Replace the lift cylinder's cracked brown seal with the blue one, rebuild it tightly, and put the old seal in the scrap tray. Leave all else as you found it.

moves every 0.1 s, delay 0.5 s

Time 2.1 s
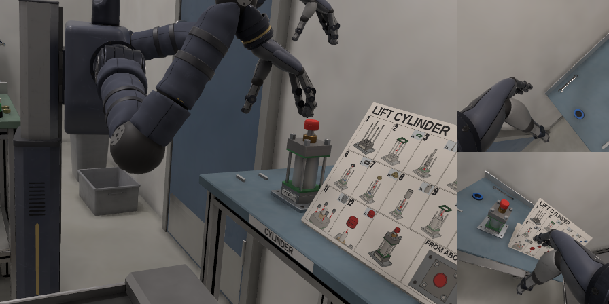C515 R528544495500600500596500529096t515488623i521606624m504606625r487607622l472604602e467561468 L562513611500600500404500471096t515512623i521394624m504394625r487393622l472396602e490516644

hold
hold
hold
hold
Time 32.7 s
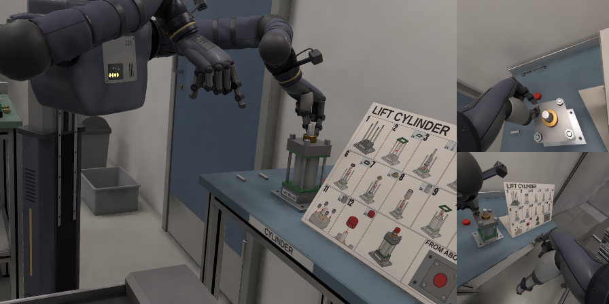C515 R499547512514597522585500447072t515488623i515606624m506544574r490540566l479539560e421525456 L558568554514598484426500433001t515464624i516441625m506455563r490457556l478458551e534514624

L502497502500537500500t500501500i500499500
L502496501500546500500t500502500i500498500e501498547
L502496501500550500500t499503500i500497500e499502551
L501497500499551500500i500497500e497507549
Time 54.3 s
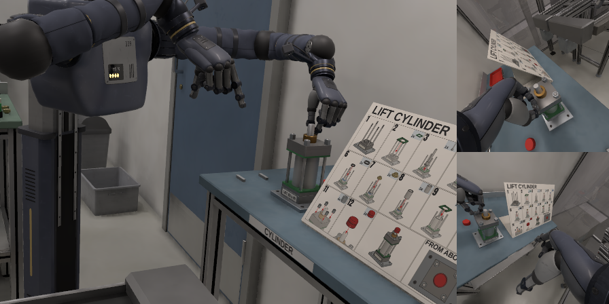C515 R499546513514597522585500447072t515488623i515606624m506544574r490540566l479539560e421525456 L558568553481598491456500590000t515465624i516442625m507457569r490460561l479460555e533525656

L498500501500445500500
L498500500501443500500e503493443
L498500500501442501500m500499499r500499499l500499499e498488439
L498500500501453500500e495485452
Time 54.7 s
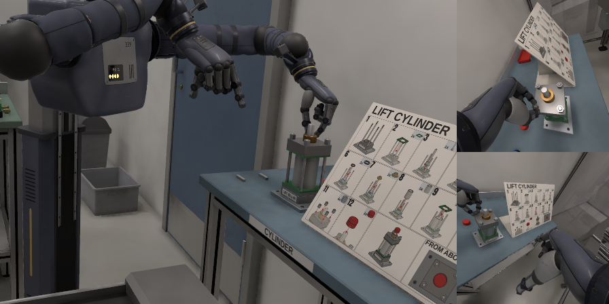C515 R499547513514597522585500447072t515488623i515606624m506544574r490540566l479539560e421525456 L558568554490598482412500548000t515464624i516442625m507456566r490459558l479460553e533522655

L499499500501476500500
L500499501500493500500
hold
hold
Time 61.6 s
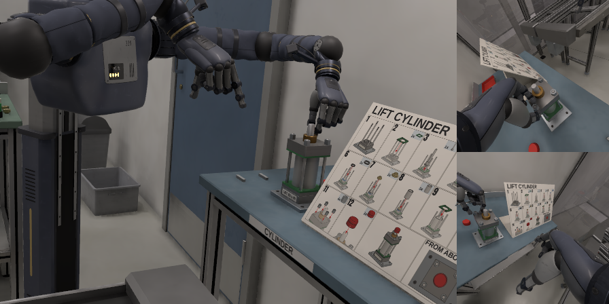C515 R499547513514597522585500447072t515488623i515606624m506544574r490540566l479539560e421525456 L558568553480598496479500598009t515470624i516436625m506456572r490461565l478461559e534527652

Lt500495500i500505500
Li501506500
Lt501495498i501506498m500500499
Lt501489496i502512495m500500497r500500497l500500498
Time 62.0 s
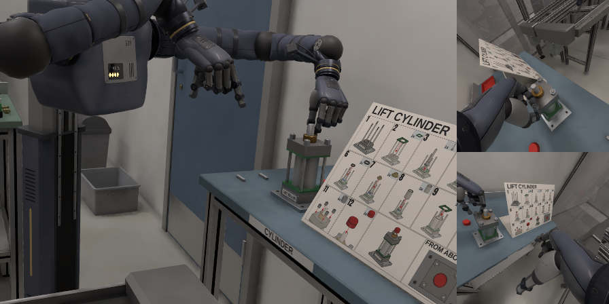C515 R499546513514597522585500447072t515488623i515606624m506544574r490540566l479539560e421525456 L558568553480598496479500598009t515470624i516437625m507456574r490460566l479461559e534527652

Lt502482494i503517493l501500497
Lt502483494m500500497r500500497
L500500501500495500500m500500497r500500497l501499498
L500500501500480500500m500500497r500500497l501500498
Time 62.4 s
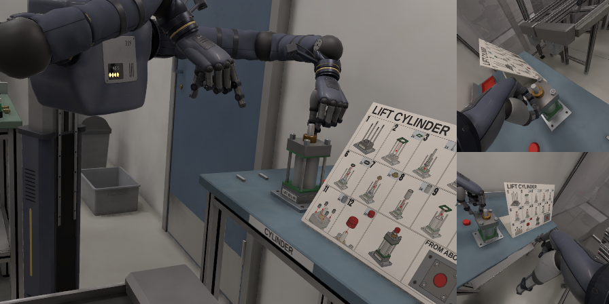C515 R499546513514597522585500447072t515488623i515606624m506544574r490540566l479539560e421525456 L558568553480598496479500598003t515466625i516441626m507456575r490460566l479461559e534527652

L499500501500466500500m500500497r500500497l500500498
L499500502500461500500
L499500502500460500500m500500497r500499497l500500498e499497504
L499500501500459500500
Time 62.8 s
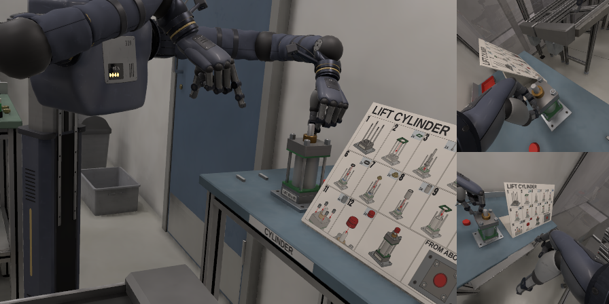C515 R499546513514597522585500447072t515488623i515606624m506544574r490540566l479539560e421525456 L558568553480598496478500598001t515465624i516442625m507456571r490460563l479461557e533526653

L499500501500456500500m500500497r500499498l500499498
L499500501500453500500
L499500501500449501500m500500497r499499498l500499499e505491463
L498500500500445501500
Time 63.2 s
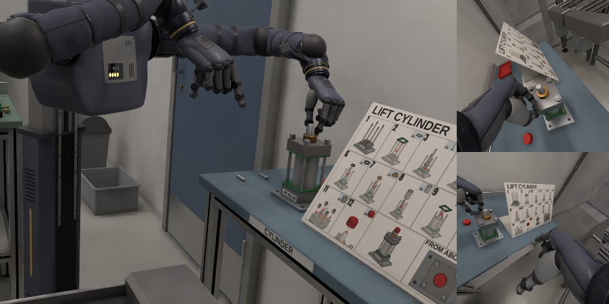C515 R499546513514597522585500447072t515488623i515606624m506544574r490540566l479539560e421525456 L558568554484598488441500581001t515464624i516442626m507456568r490460560l479460554e532523657

L499500500501443500500
L498500500501442500500m500499499r500498499l500499499e498490440
L498500500501457500500e495483455
L499500500501480500500
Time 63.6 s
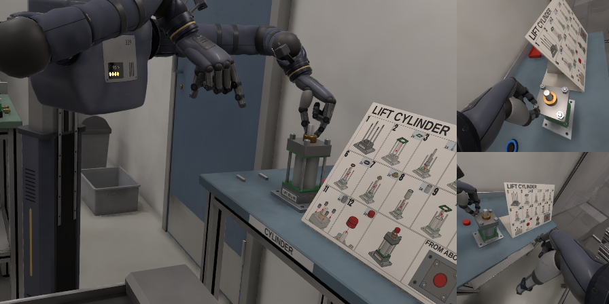C515 R499546513514597522585500447072t515488623i515606624m506544574r490540566l479539560e421524456 L558568554494598480404500528001t515464624i516442626m507456565r490459557l479459552e534522652

hold
hold
L500500501500502500500t503484495i502515494
L500499501500512500500t501492498i501507498
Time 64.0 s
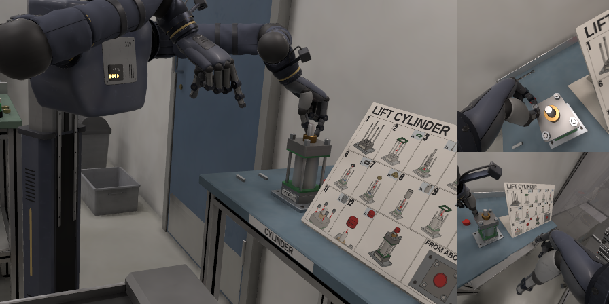C515 R499546513514597522585500447072t515488623i515606624m506544574r490540566l479539560e421525456 L558568554511598482415499447001t515465624i516443625m507456563r490458556l478459552e535519629

L501498501500524500500t499500500i500499500e502495524
L501496501500536500500t499502500i500499500
L501496501500545501500t499503500i500497500
L501497501499550501500t500503500i500497500e499503551
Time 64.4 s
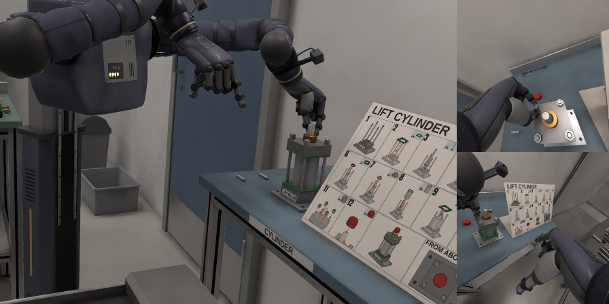C515 R499546513514597522585500447072t515488623i515606624m506544574r490540566l479539560e421524456 L558568554514598485426500433002t515465624i516443625m507455562r490457556l478458551e534516624

L501498500499550500500
L501499499499549500500
L501500499499549500500i500498500m500500502r500501502l500500502e494504532
L502500499499545500500i499498500m500502507r500502506l501502505
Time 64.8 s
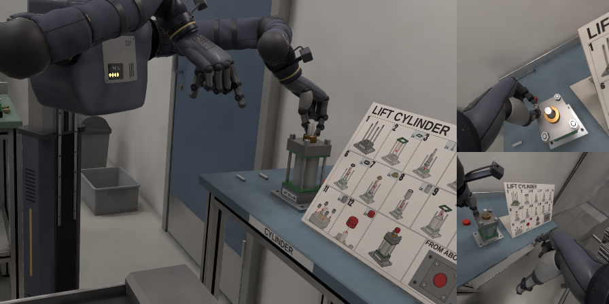C515 R499547512514597522585500447072t515488623i515606624m506544574r490540566l479539560e421525456 L558567554508598481408500460004t515467624i516441626m507455562r490457556l478458551e535515633

L502500499499540500500m500501505r500502504l500501503
L501501499499539500500m499501507r500502507l501502505
L501502499499539501500m499500505l500500503
L501502498499538501500m500500505r500501505e505524485
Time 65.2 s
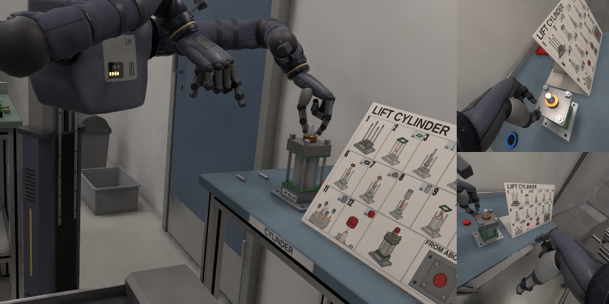C515 R499546513514597522585500447072t515488623i515606624m506544574r490540566l479539560e421524456 L558567554493598481405499533008t515469624i516438626m507455562r490457556l478458551e533517652

L500502498499527500500r500500502l500500502
L499502499499512500500m500500502
hold
hold
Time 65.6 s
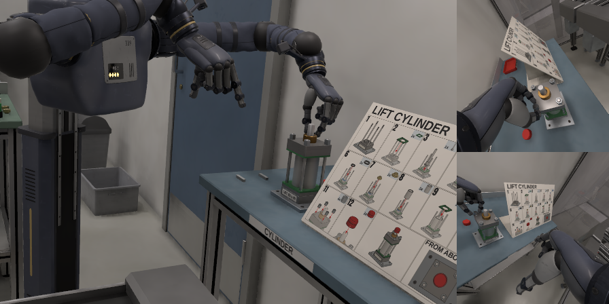C515 R499546513514597522585500447072t515488623i515606624m506544574r490540566l479539560e421525456 L558567554483598489443499582009t515470624i515436626m507456568r490459561l478460555e532520657

Ll501501501
hold
L501500500
L501500501
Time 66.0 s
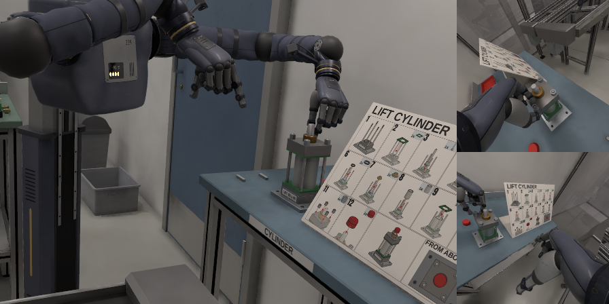C515 R499547512514597522585500447072t515488623i515606624m506544574r490540566l479539560e421524456 L558568553479598496479500598009t515470624i515436626m506457574r490460566l478460559e534527652

hold
hold
hold
Lt500495500i501506500
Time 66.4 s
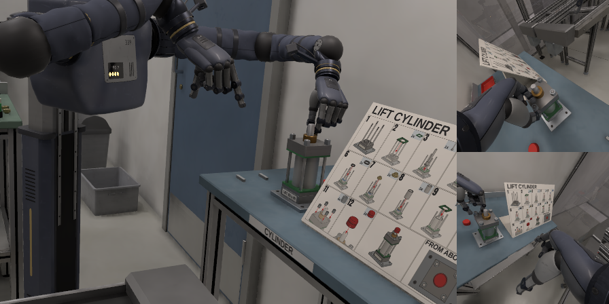C515 R499546513514597522585500447072t515488623i515606624m506544574r490540566l479539560e421524456 L558568553479598495479500598009t515470624i515436626m506457574r490460566l479461560e534527652

hold
Lt500495500i501507500
Lt500499500
Lt500493498i501509497m500500499r500500499l500500499
Lt501487495i502514494m500500497r500500497l500500497
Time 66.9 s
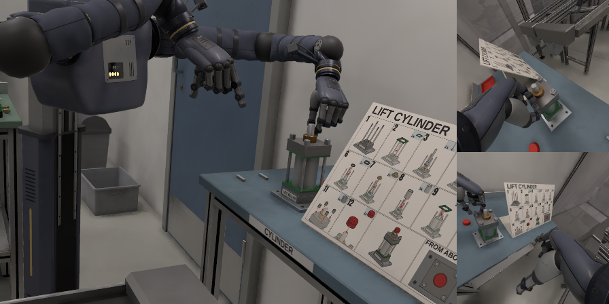C515 R499546513514597522585500447072t515488623i515606624m506544574r490540566l479539560e421524456 L558568554479598495479500598008t515470624i515436626m506457574r490460566l479461560e534527652

L500500501500495500500t502483493i503518492l501500497
L500500501500480500500i503517493m500500497r500500497
L500499502500466500500t502483494m500500497r500500497l501499497
L499499502500461500500m500500497
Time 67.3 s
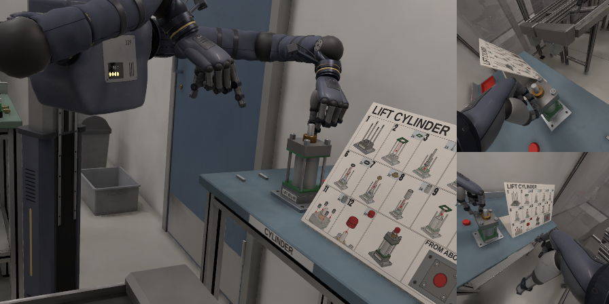C515 R499546513514597522585500447072t515488623i515606624m506544574r490540566l479539560e421524456 L558568554479598495479500598003t515466625i516441627m506457574r490460566l479461560e534527652

L499499502500460500500m500500497r500500497l500500498e499495503
L499499501500459500500m500500497r500500497l500500498
L499499501500456500500
L499499501501453500500m500500497r500499498l500499498
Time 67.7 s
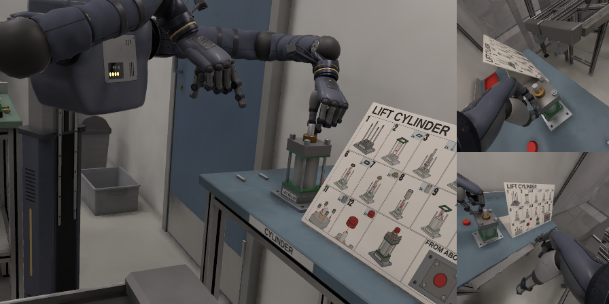C515 R499547512514597522585500447072t515488623i515606624m506544574r490540566l479539560e421524456 L559568554481598492460500592001t515465624i516442625m506456571r490460562l479461557e533525656

L499499501501449500500e506492463
L499499500500445500500
L499499500500443500500m500499498r499499499l500499499e502494445
L498500500501442500500e497487441
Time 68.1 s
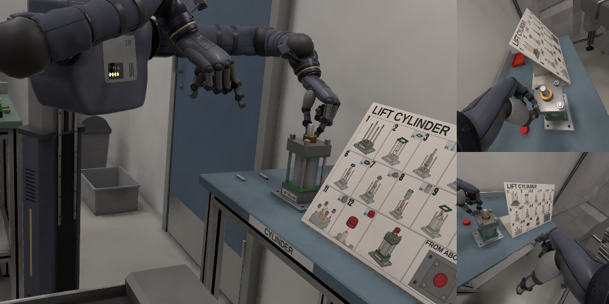C515 R499547512514597522585500447072t515488623i515606624m506544574r490540566l479539560e421524456 L558568554487598483419500559000t515465624i517442625m506456567r490460559l479461554e532523657

L499499500501456500500e494482454
L500499500501480500500t503483494i502516494r500499499l500499499
L500499501
hold
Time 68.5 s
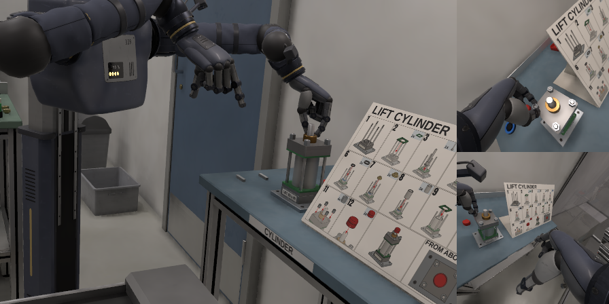C515 R499546513514597522585500447072t515488623i515606624m506544574r490540566l479539560e421524456 L558568554502598479401500487001t515465624i517443625m506456565r491459558l479460552e535521642

Lt503484495r500499500
L500499501500507500500t501492498i501507498
L501498501500518500500t499500500i500499500r500501500
L501496501500531500500t499501500i500498500r500501500
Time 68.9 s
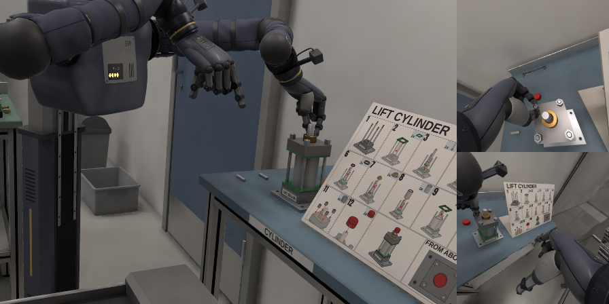C515 R499547512514597522585500447072t515488623i515606624m506544574r490540566l479539560e421525456 L558568554514598485426500433001t514465624i516443625m506455563r490459557l478458551e534516624

L501496501500543500500t499502500i500497500e502497545
L501497501500549501500t500503500i500497500e500500550
L501498501499550501500
L501500500499550500500i499498500m500500501l500500501e495507544
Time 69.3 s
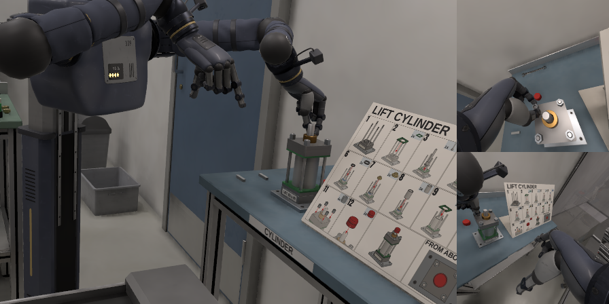C515 R499546512514597522585500447072t515488623i515606624m506544574r490540566l479539560e421525456 L558568554513598484421500439002t516466624i516442626m506455563r490457556l478458551e535515628

L501501500499549500500i499498500m500500502r500501504l501502503
L501500499499546500500m500501507l501503504e495503524
L501500499499542500500m500501505r500501507l500501503
L501501499499540500500m500502505l500501502
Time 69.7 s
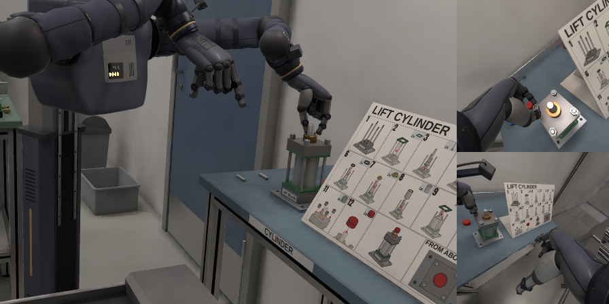C515 R499546513514597522585500447072t515488623i515606624m506544574r490540566l479539560e421524456 L558566554500598480400500498007t515469625i516439625m506455563r490459556l478458551e534516647

L501502498499539501500m500501504r500500504l500500502
L501503498499538501500r500500502e505521486
L500503498499532500500r500500502l500500502e505524485
L500502499499518500500m500499502
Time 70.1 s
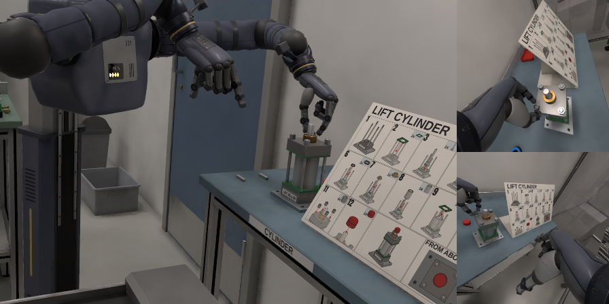C515 R499546513514597522585500447072t515488623i515606624m506544574r490540566l479539560e421525456 L558567554488598484418499557009t515470625i515437626m507456566r490459559l479460553e532517656

Ll500500502
L499499501
Lm499499501l501500502
Lt500495500i501506500
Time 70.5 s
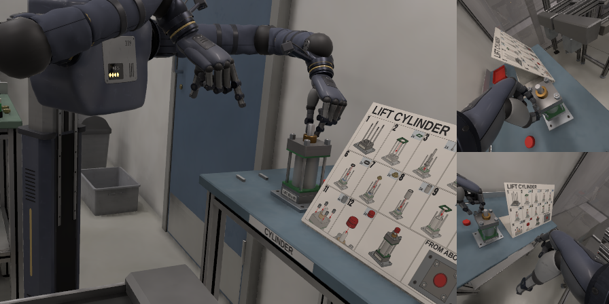C515 R499546513514597522585500447072t515488623i515606624m506544574r490540566l479539560e421525456 L558567554480598493464499593008t515470625i515436626m507458572r490460564l478460556e533523655

Lm500500501
Lt500495500i501506500
Lt500495500i500501500
Lt500495498i501506498m500500499
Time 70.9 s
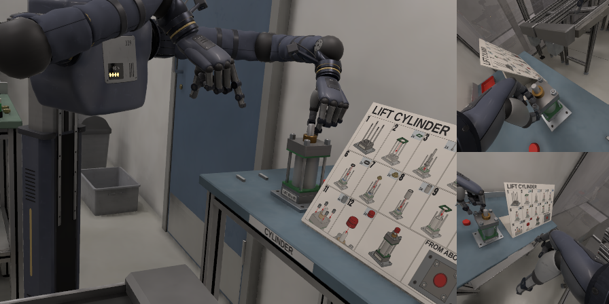C515 R499546513514597522585500447072t515488623i515606624m506544574r490540566l479539560e421525456 L558568554479598495479500598009t515470625i515436626m507457573r490460566l478461558e534527652

Lt501489496i502513495m500500497r500500498l500500498
Lt502484494i503519493r500500497
Li503518493m500500497l501500497
L500499501500494500500t502484494m500500497r500500497
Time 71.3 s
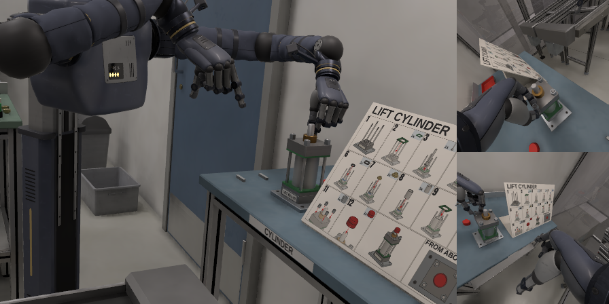C515 R499546513514597522585500447072t515488623i515606624m506544574r490540566l479539560e421525456 L558568554479598495479500598002t515466625i516440626m506457575r490460566l479461559e534527652

L500499501500478500500m500500497r500500497l501500498
L500499502501465500500m500500497r500500497l500500498
L499499502500461500500
L499499502500461500500m500500497r500500497l500500498
L499499501500460500500
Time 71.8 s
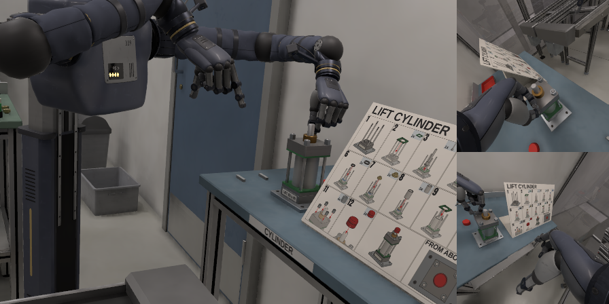C515 R499546512514597522585500447072t515488623i515606624m506544574r490540566l479539560e421525456 L558568553479598495478500597001t515465624i516442625m506456571r490460563l479461557e534527652

L499499501500459500500m500500497r500499498l500499498
L499499501500459500500
L499499501500461500500m500499497r499499499l500499498
L499499501500474500500
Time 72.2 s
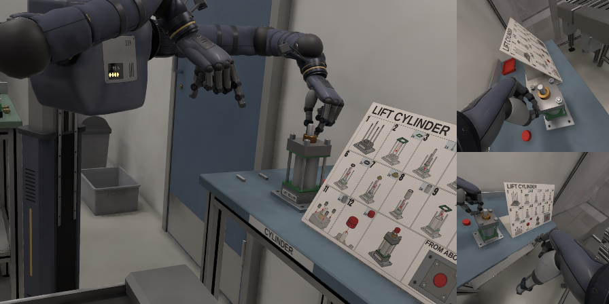C515 R499546512514597522585500447072t515488623i515606624m506544574r490540566l479539560e421525456 L558568554484598486434500575000t515464624i517442626m507456568r490460560l479460555e532523657

Lr499499499l500499499e501496491
hold
hold
L501497500500511500500t502487496i501514495r500499499
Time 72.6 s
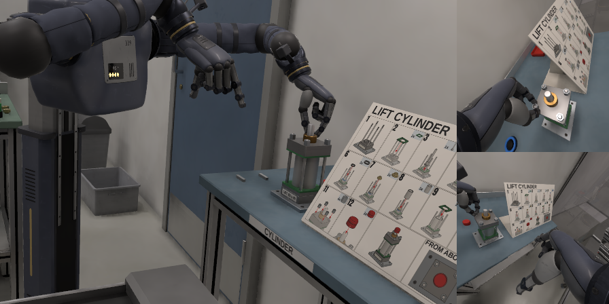C515 R499546512514597522585500447072t515488623i515606624m506544574r490540566l479539560e421525456 L558568554496598479401500517001t515465624i517442625m507456564r490459558l479459552e534520650

L501496500501524500500t500495499i500505499
L501495501500535500500t500501500i501499500r500501500
L501495500499542500500t499502500i501498500r500501501e495502524
L500497500499543500500t499503499i500497499
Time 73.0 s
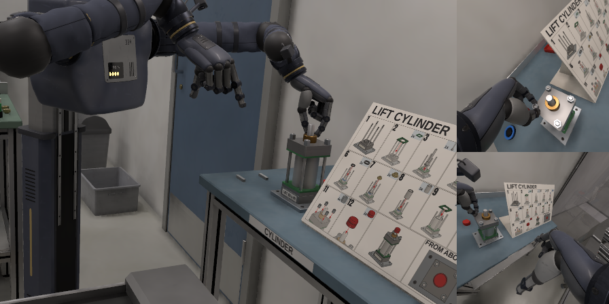C515 R499546513514597522585500447072t515488623i515606624m506544574r490540566l479539560e421524456 L558568554498598479400500508001t516465624i517442625m507455563r490459557l478459551e534519648

L500499499499541500500t500503500i500498500
L500501498499540500500t500502500i500498500
L501503498500540500500i500499500
Re500500500 L500504498499536500500m500501502r500500502l500501501e504521483
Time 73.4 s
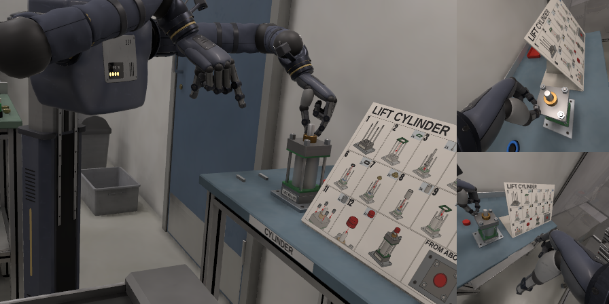C515 R499546513514597522585500447072t515488623i515606624m506544574r490540566l479539560e421524456 L559567554489598483415500553004t516467624i517440626m507455563r490459557l478458551e532520656

L500503499499521500500i499499500m500501506l501502503e502518489
Lt500501500m500500507r500500504l501502505
L499499501500501500500m500500507r500501504l500500504
Lm500500505r500500503l500500503
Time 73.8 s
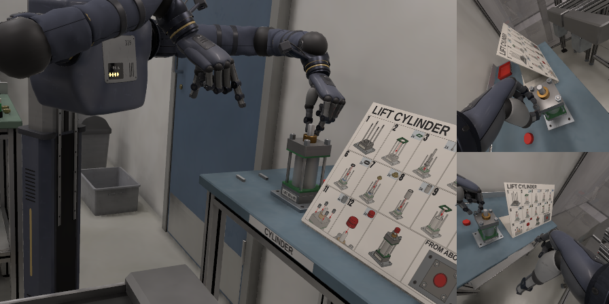C515 R499546513514597522585500447072t515488623i515606624m506544574r490540566l479539560e421524456 L558567554482598491454500589008t516469624i517437626m507455563r490459557l478458551e532523657

L500500500m500501504r500500502
Lt499496500i500506500r500500504l501501503
hold
Lt500496500i501507499
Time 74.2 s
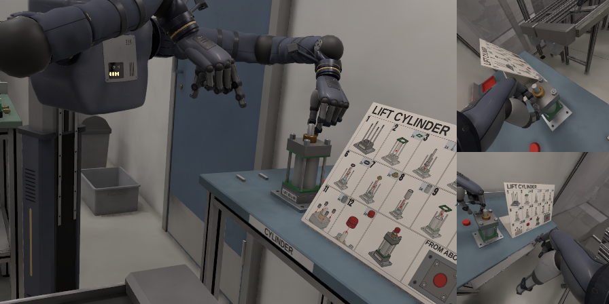C515 R499546513514597522585500447072t515488623i515606624m506544574r490540566l479539560e421524456 L559568554480598495479500598009t516470624i516436626m507456569r490459561l479461555e534529652

Lt500496500i500502499
Lt500496500
Lt500499500i500504499
Lt501493497i502511497m500499499r500500498l500500499
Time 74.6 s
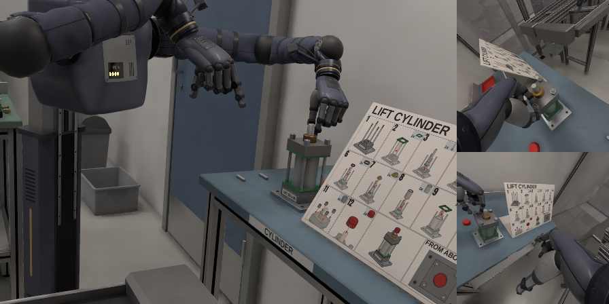C515 R499547513514597522585500447072t515488623i515606624m506544574r490540566l479539560e421524456 L558568554480598496479500598006t515468624i516439626m507457574r490460565l479461558e534529652

Lt502487495i503517494m500500497r500500497l500500497
L500500500500495500500t502485494i504519493m500500497l501500497
L500500501500480500500i503518493m500500497r500500497
L499499502500466500500t501484495m500500497r500500497l501499497
L498499502500461500500t502484495m500500497
L499500502500460500500m500500497r500500497l500500498
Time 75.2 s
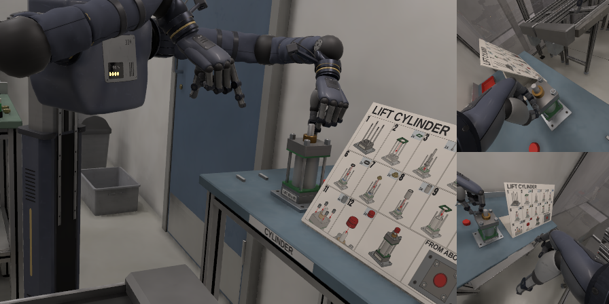C515 R499546513514597522585500447072t515488623i515606624m506544574r490540566l479539560e421524456 L558568554480598495479500598002t515465624i516441626m507457573r490460566l479461559e534529652

L499500502500459500500t504485495m500500497r500499497l500500498
L499499502501456500500
L499500501501453500500m500500497r500499498l500499498
L498500501501449500500
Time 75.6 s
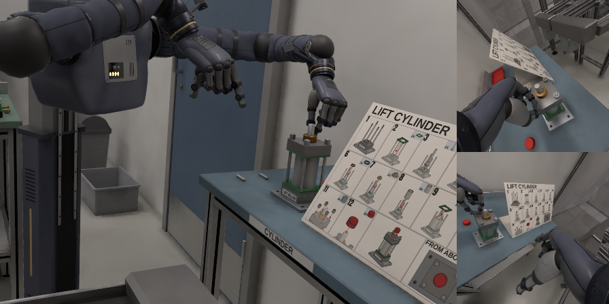C515 R499546513514597522585500447072t515488623i515606624m506544574r490540566l479539560e421524456 L558568554482598489447500585000t513464624i516442625m507457569r490460561l479461555e532526657

L498499500501445500500m500499498r500499498l500499499e505494450
L499499500501443500500
L498500499501442500500e497483440
L498500499501450500500i503516494m500499499r499499499l500499499e492470446
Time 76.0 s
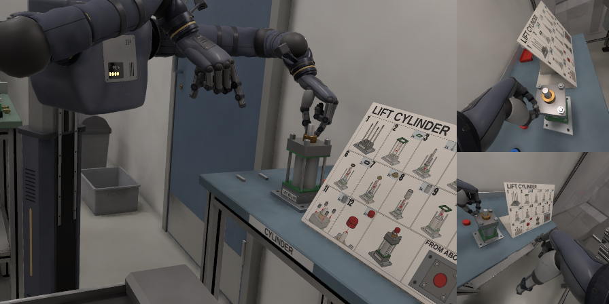C515 R499546513514597522585500447072t515488623i515606624m506544574r490540566l479539560e421524456 L558568554490598481410500544000t515465624i516442625m507456566r490459558l479460553e533524655

L499498500502463499500e491474461
L499497500501478500500e493482477
L500497501
L500497501e497489497
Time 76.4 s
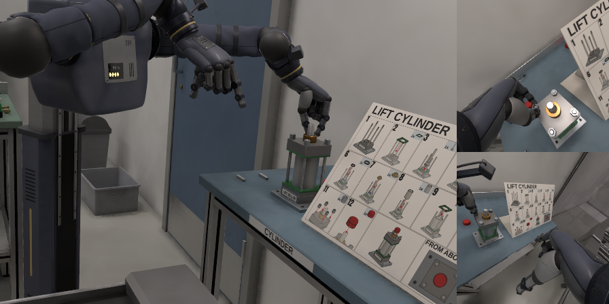C515 R499547513514597522585500447072t515488623i515606624m506544574r490540566l479539560e421524456 L559568554506598479406499467001t515465624i516443625m507456564r490458557l478459551e536523636

L500496501e497488498
L500493500e497489498
L500492500e497489499
L500492500e497489499
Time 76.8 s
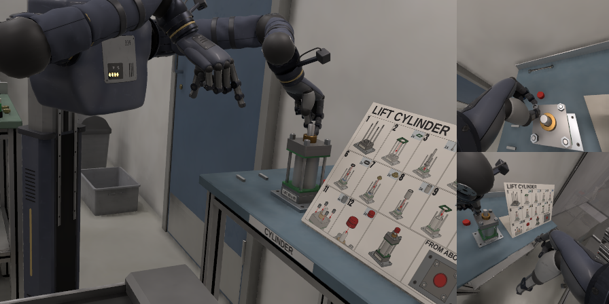C515 R499546512514597522585500447072t515488623i515606624m506544574r490540566l479539560e421524456 L558567554517598487439500420001t515465624i517443626m507455563r490458556l478458551e533512619

L500492500e497490499
L500495501e497490499
L500497500e497491499
Le498495498
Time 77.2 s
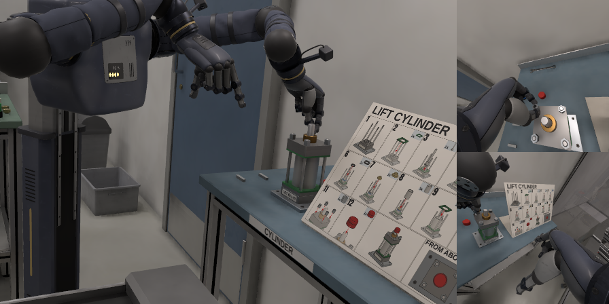C515 R499547513514597522585500447072t515488623i515606624m506544574r490540566l479539560e421525456 L558565554517598487440500420001t515465624i517443626m507455563r490458556l478458551e532507618

hold
hold
hold
Lt503484494r500499500
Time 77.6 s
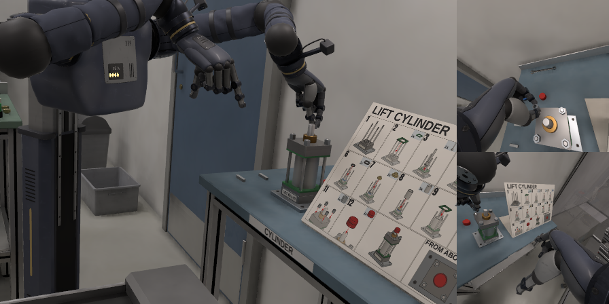C515 R499546513514597522585500447072t515488623i515606624m506544574r490540566l479539560e421524456 L558562554517598487440500420001t515465624i517443626m507455563r490458556l478458551e531503618

L499499501
hold
L499499500
hold
hold
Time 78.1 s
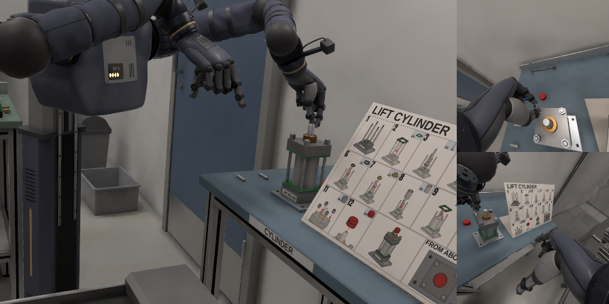C515 R499546513514597522585500447072t515488623i515606624m506544574r490540566l479539560e421524456 L559562554517598487439500420001t515465624i517443626m507455563r490457556l478458551e530502618

L500500501500501500500
L500500505500507500500
L501500510500516500500
L502503517500526500500
L502508521500533500500e505500551
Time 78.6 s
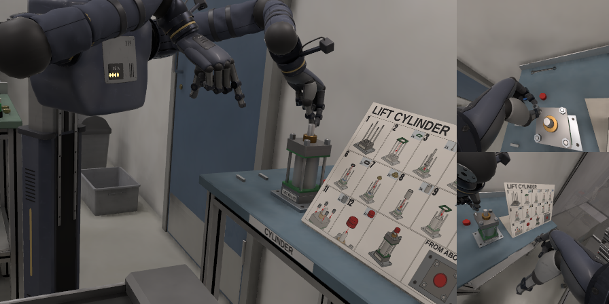C515 R499546513514597522585500447072t515488623i515606624m506544574r490540566l479539560e421524456 L558562554517598487439500420001t515465624i517443626m507455563r490457556l478458551e530502618

L502510522500536500500e502503556
L502509521500536500500e499508558
L502510521500536500500e496513558
L502510521500536500500e492515557
